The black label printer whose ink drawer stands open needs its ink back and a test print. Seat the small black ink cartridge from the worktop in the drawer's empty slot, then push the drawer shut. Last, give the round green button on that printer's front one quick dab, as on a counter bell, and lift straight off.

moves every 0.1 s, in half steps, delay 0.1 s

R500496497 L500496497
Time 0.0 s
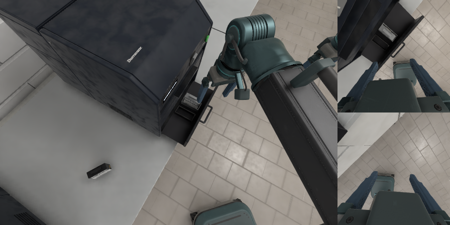C566 R621613333500600500597500525080e627550308 L538613311501600500597499526080e545550286

L498496494501498502500
L492496489503494500500
L482496478506488501500
L473494465510482503500
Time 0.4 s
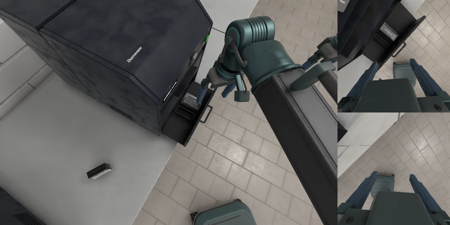C566 R621613333500600500597500525080e627550308 L536613309500600502595499530080e543550283

L462494454513476505500
L453492445516470508500
L448492444516468508500
L445490444517468510500
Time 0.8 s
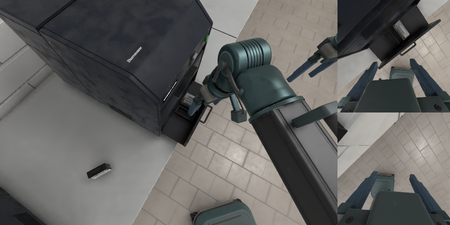C566 R621613333500600500597500525080e627550308 L526613299494599512587500549080e539550267

L444488446515466511500
L445488444515466511500
L444486446514466512500
L443484447512466513500
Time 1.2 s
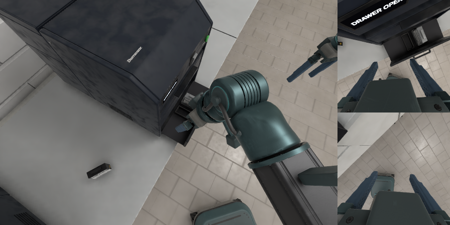C566 R621613333500600500597500525080e627550308 L514611288482596520572499569080e536550251

L442484450513468515500
L442482450512468516497
L441482451510466517500
L440480454509466516500
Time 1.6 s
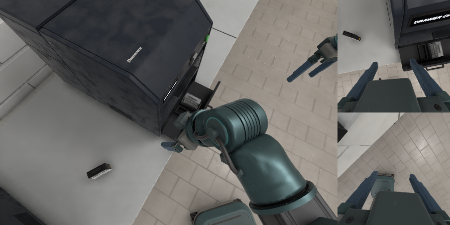C566 R621613333500600500597500525080e627550308 L502608278467592521553500585077e534550241

L439478455509466516500
L437478457507468517500
L437476459506468518500
L436474462506466518500
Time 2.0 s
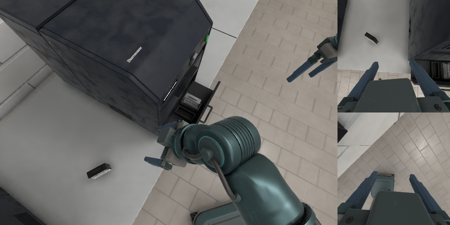C566 R621613333500600500597500525080e627550308 L488604269451586516531500595077e531550236

L437472467504466519500
L436472469504466519500
L436470472502466520500
L433470474501466519500
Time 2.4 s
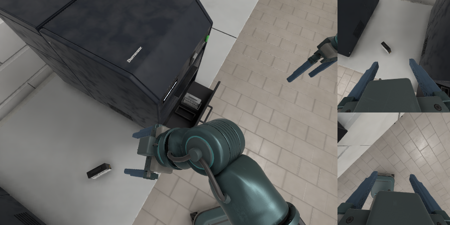C566 R621613333500600500597500525080e627550308 L474599262437578504506500600077e526550237

L433468482500468520500
L429466487500468520500
L434468493498470518500
L442472497496472515500
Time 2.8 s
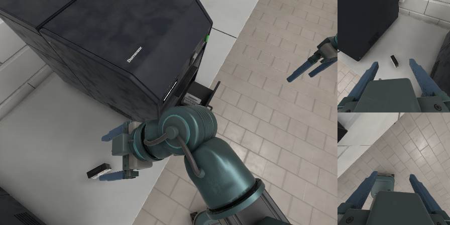C566 R621613333500600500597500525080e627550308 L461594260429570490486500599077e520550243

L457478501497480512500
L472482503499486508500
L487488499
hold
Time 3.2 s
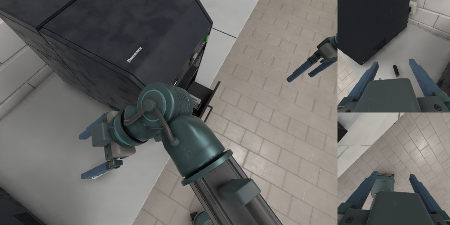C566 R621613333500600500597500525080e627550308 L452591260426564479472500596077e512550252

hold
L502496499
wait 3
L502494496
hold
hold
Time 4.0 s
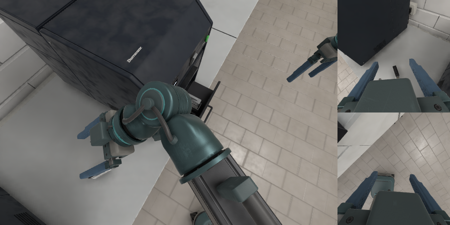C566 R621613333500600500597500525080e627550308 L452591260426564479472500596077e512550252

L502496499500500500500
R502498499 L502498499
R502506499e500508503 L503504498e500508503
R502514499e500518500 L503514498e500518503
R500524497e500528500 L500524497e500528503
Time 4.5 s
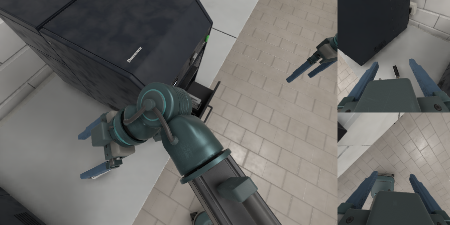C566 R621615333500600500597500525080e627552308 L452593260426564479472500596077e513552252

R500532497e500536500 L500532497e498536504
R500542497e500542500 L500540497e497542502
R502548499e501544502 L502548499e497544502
R502556499e501546502 L502556499e494546502
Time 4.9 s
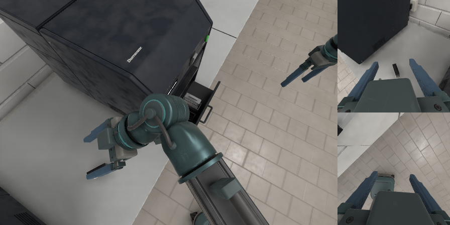C566 R621624333500600500597500525080e627561308 L452602260427564479472500596077e512561252

R502556499e500544500 L500552497e494544502
R500554497e500546500 L500548497e498546501
R500554497e500544500 L503548498e500544503
R500554497e500544500 L503546498e500544503
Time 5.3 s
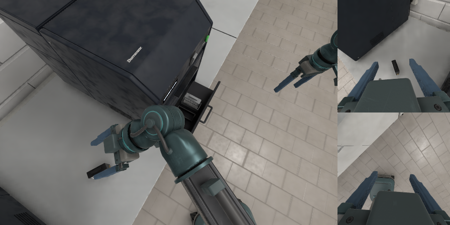C566 R621634333500600500597500525080e627571308 L452612260427565479472500596077e512571251

R502554499e501546502 L502546499e500546503
R502554499e501544502 L502546499e498544504
R502554499e501544502 L502546499e498544504
R502554496e500546500 L500546497e498546501
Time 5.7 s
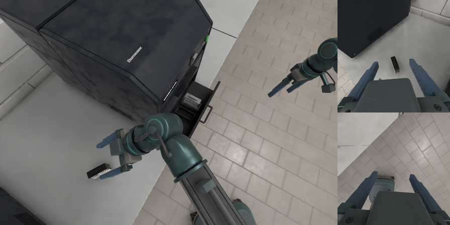C566 R621644333500600500597500525080e627581308 L452622260427565479472500596077e512581252

R502552496e500544500 L500546497e497544502
R502556499e500544500 L500550497e497544502
R500556500e500544503 L502550499e497544502
R502554499e500544503 L502548499e498544504
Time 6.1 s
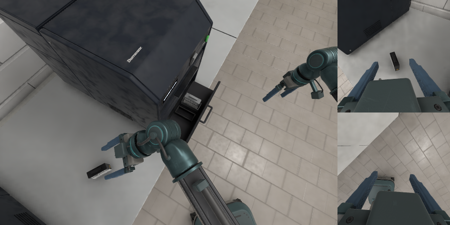C566 R621654333500600500597500525080e627591308 L452632260427566479472500596077e512591251

R500554497e500544500 L502546499e500544503
R502554499e500544500 L503546498e500544503
R502554499e500544500 L502548499e500544503
R502554499e500544500 L500546497e498544501
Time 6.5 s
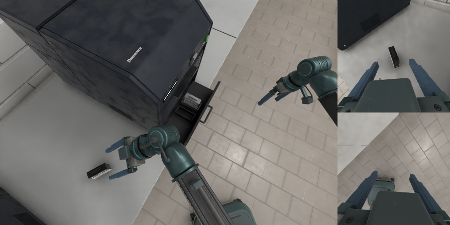C566 R621664333500600500597500525080e627601308 L452642260427565479472500596077e512601252

R500554497e500546500 L500546497e497546502
R500554497e500544500 L500548497e498544501
R500554497e500544500 L502548499e498544504
R502552499e500546500 L502544499e500546503
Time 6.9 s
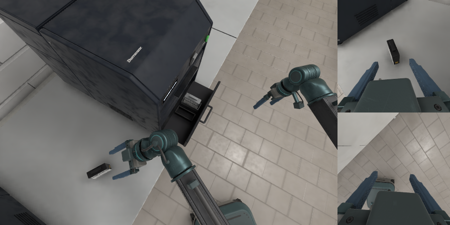C566 R621674333500600500597500525080e627611308 L452652260427565479472500596077e512611252

R502544499e500546503 L502538499e503546505
R502534499e500538500 L502528499e503538505
R502518499e500522500 L502516499e502522503
R500504497e500508500 Le500508503
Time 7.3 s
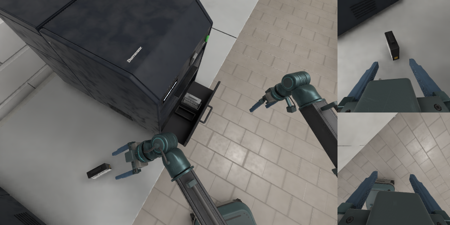C566 R621681333500600500597500525080e627618308 L452659260426564479472500596077e512618252

Re500502500
L500496497
hold
hold
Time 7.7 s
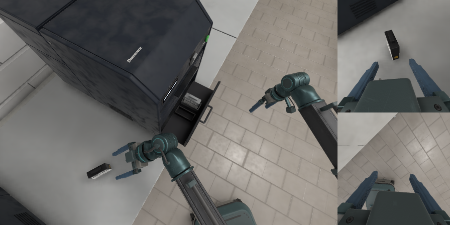C566 R621682333500600500597500525080e627619308 L452659260426564479472500596077e512619252

L492496496500500500497
L480496492500500500491
L461496486
L446496482500500500490
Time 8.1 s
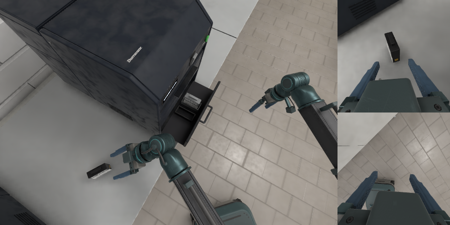C566 R621682333500600500597500525080e627619308 L448659259426564479472500596068e508619251

L438496478
L442494480
L455494485
L472494488
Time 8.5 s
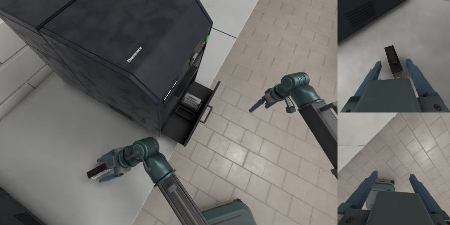C566 R621682333500600500597500525080e627619308 L436659256426564479472500596062e500619249

L488494494
R502496499 L498494497500500500497
hold
L502496499
L502496499500500500460
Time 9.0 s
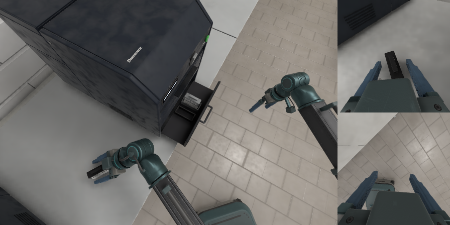C566 R621682333500600500597500525080e627619308 L434659255426564478472500596062e496619248

L502496499500500500460
L502496499501500502460
L502496499501500502469
L500496497500500500500
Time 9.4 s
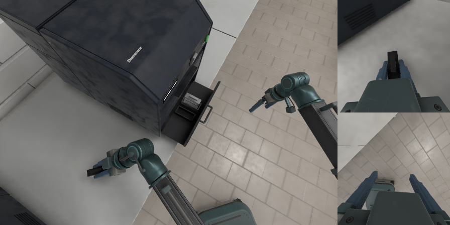C566 R621682333500600500597500525080e627619308 L434659255426564479472500596024e496619248

hold
hold
R502494499 L502492499
R502482499e498486501 L502482499e501486502
R502468499e498472501 L502468499e500472500
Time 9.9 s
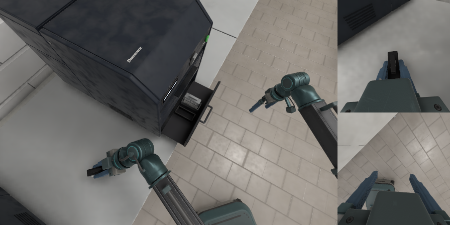C566 R621681333500600500597500525080e627618308 L434658255426564478472500596024e496618248

R500454497e498462501 L500452497e501462502
R500442497e498456501 L500442497e504456502
R502436499e498454501 L502436499e507454503
R502436499e500454503 L503438498e506454501
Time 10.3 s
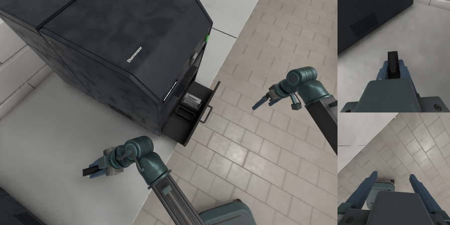C566 R621673333500600500597500525080e627611308 L434650255425563478472500596024e496611248

R502436499e501454502 L503442498e503454500
R502438499e500456500 L502444499e501456502
R502438499e500454500 L502444499e500454503
R502440499e500456500 L502446499e501456502
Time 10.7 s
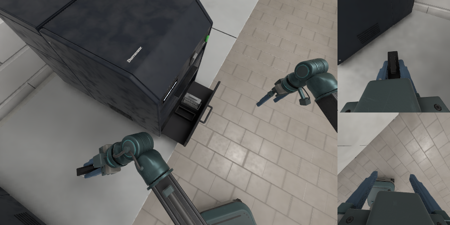C566 R621661333500600500597500525080e627598308 L434638255425562478472500596024e497598248

R500438497e500454500 L502444499e501454502
R500444497e500456500 L502450499e498456501
R502454499e500458500 L502460499e496458501
R502472499e501476502 L502476496e497476500
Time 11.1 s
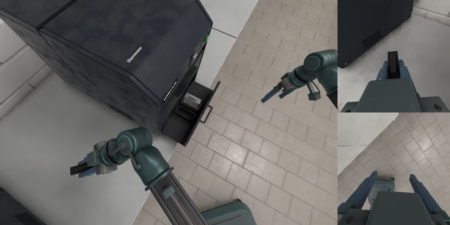C566 R621652333500600500597500525080e627589308 L434629255426563478472500596024e496589248

hold
hold
hold
L502496499
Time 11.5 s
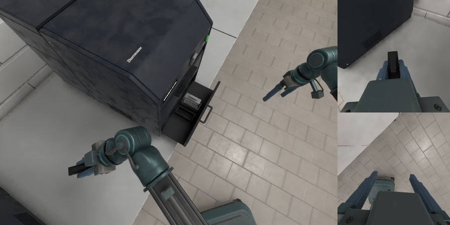C566 R621651333500600500597500525080e627588308 L434628255426564478472500596024e496588248

hold
L510496500500502500500
L521496505500504500500
L544494510501510502500
L566494517501516502500
L590496522500522500500
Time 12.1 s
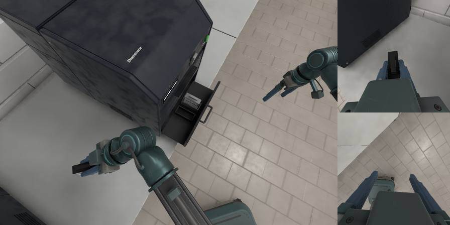C566 R621651333500600500597500525080e627588308 L440628257425564483477500597024e505588246

L603496530500526500500
L609496532500526500500
L610496534500526500500
L610498537500528500500
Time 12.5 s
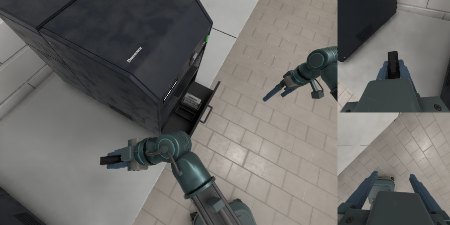C566 R621651333500600500597500525080e627588308 L462628263423564496495500600024e526588243

L608498541500528500500
L606496545500528500500
L607496549500528500500
L603498554502528499500
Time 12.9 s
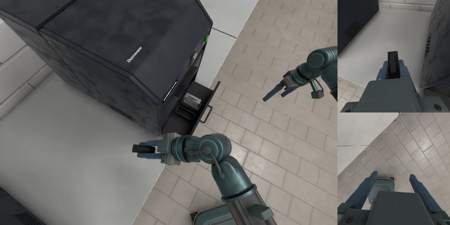C566 R621651333500600500597500525080e627588308 L484628273424563512516500599024e545588241

L599498562502530499500
L588498575500530500500
L577496587500528500500
L567498597500524500500
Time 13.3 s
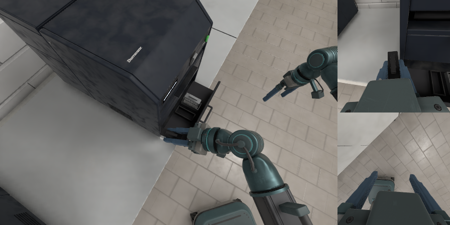C566 R621651333500600500597500525080e627588308 L504628288428563528536500593024e558588247

L559498603502522499500
L544496596502516499500
L533496584500510500500
L521496564500506500500
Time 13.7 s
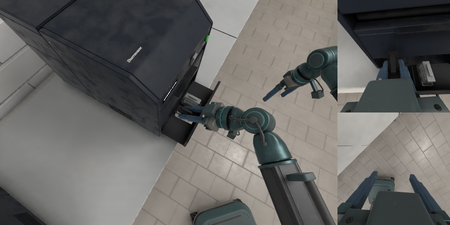C566 R621651333500600500597500525080e627588308 L515628309433564538549500587024e563588262

L512496541
R500496497 L506496518
hold
hold
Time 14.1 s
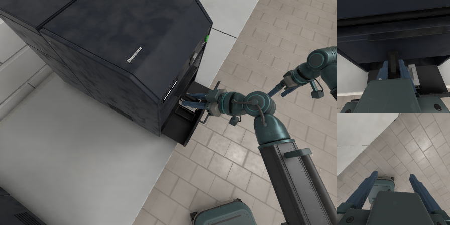C566 R621651333500600500597500525080e627588308 L518628317433564539550500586024e564588267

hold
hold
L499496498
L498496497
hold
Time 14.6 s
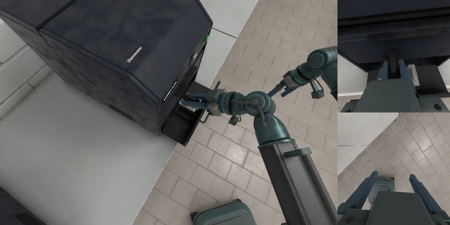C566 R621651333500600500597500525080e627588308 L518628317433564539550500586024e564588267

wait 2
R500498497
R500508497e500514500 L500508497e501514502
R500526497e500530500 L500524497e501530502
R502544499e501542502 L502542499e500542503
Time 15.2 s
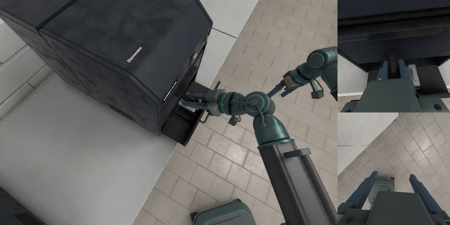C566 R621652333500600500597500525080e627589308 L518629317433564539550500586024e564589267

R502552499e500546503 L500550500e496546505
R500556497e500546500 L500554497e496546505
R500552497e498546501 L500550497e497546502
R499548498e498544501 L500540497e501544502
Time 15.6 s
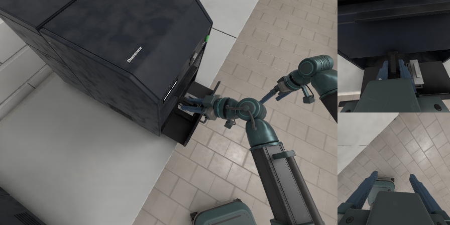C566 R621663333500600500597500525080e627601308 L518641317434565538550500586024e563601267

R500534500e500538503 L500526497e504538499
hold
hold
L500494497
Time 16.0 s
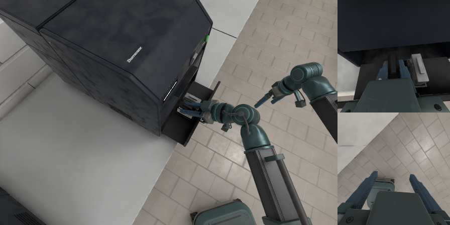C566 R621669333500600500597500525080e627606308 L517646317433563539550500586024e564606267

R500496497
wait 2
R500498497
L502498499
R500502497 L502500499
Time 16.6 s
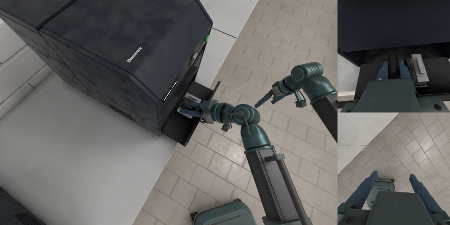C566 R621669333500600500597500525080e627606308 L518646317433564539550500586024e564606267

R500502497 L500502497
R500502497 L500502497
R500504497 L500502497
R500506500 L502504499
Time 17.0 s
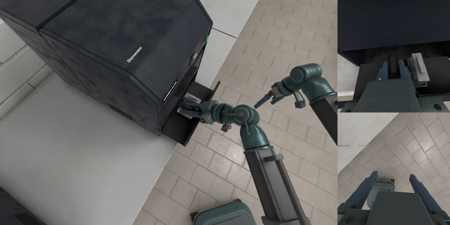C566 R621670333500600500597500525080e627607308 L518647317433564539550500586024e564607267

R500506500 L500504500
R502506499 L499506498
R500506497 L500506497
R500506497 L500506497
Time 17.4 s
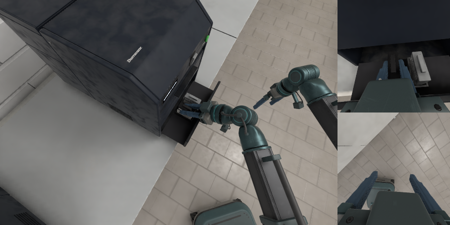C566 R621672333500600500597500525080e627609308 L517649317433564539550500586024e564609267

R500506497 L500504497
R500506497 L500504497
R500504497 L500504497
R500504500 L500504497
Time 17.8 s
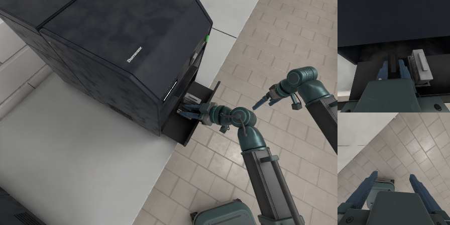C566 R621674333500600500597500525080e627611308 L518651317433564539550500586024e564611267

R500502500 L500502497
R500496497 L500496497
hold
hold
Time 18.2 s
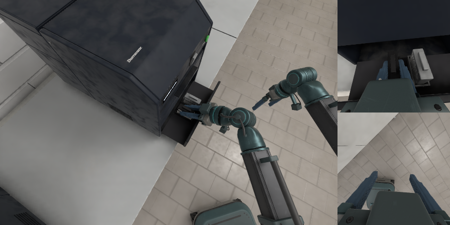C566 R621674333500600500597500525080e627611308 L517651317433563539550500586024e564611267

L500496497
hold
L500496497500500500518
hold
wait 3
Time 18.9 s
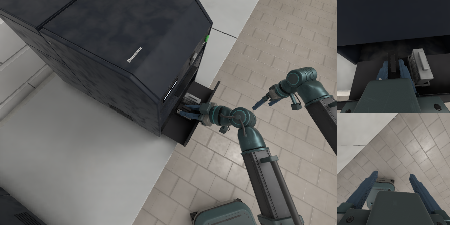C566 R621674333500600500597500525080e627611308 L518651317433563539550500586032e564611267

hold
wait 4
L502490499502500503500
L505482497505500507500
L510470493508500514500
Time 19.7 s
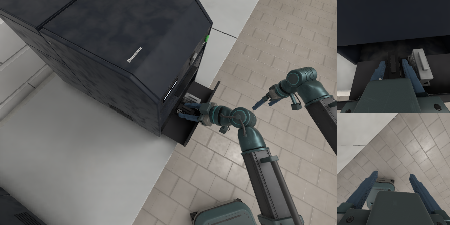C566 R621674333500600500597500525080e627611308 L518651317432562540550500586042e565611266

L515456490511500519500
L521442488516500526500
L528432485518500529483
L550438474516500526500
